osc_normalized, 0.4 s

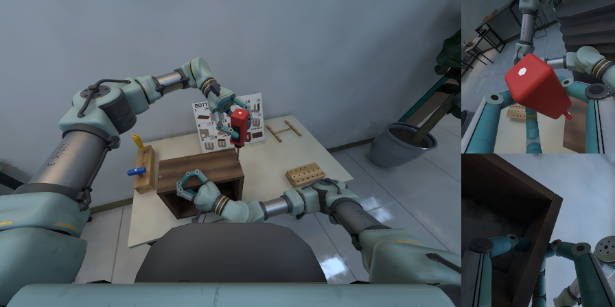R 382 171 262, 52 86 0, 0 0 100, 10, tips 0 -19 132, 3 7 132, -9 8 131. L 469 -40 423, -66 -62 -43, -68 73 0, 31, tips 0 36 146, 4 -17 138, -6 -17 140. Base. Head 0 49. Camera 103 0 728, 66 0 -75, 0 -100 0

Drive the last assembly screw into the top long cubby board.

[0.000, 0.000, 0.000, 0.000, 0.000, 0.000, 0.84, 0.000, 0.000, 0.000, 0.000, 0.000, 0.000, 0.000, 0.000, 0.000, 0.000, -0.001, -0.014, 0.000, 0.000, 0.000, 0.77, 0.000, 0.000, 0.000, 0.004, 0.001, 0.013, 0.000, 0.000, 0.000, 0.000, 0.000, 0.000, 0.000, 0.000]
